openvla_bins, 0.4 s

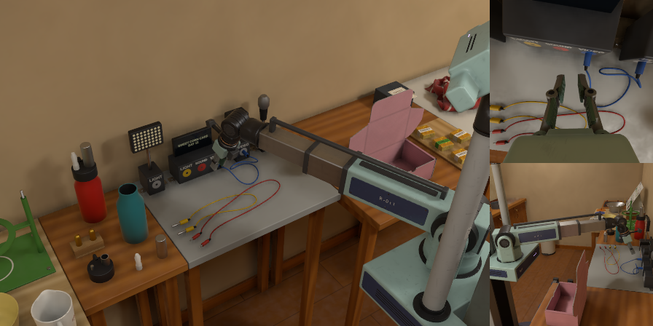R -91 2 1894, -28 54 80, 73 -42 54, 23. Base. Camera 1248, 0 -79 -61

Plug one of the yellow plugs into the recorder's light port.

100 168 88 128 51 67 60 128 128 128
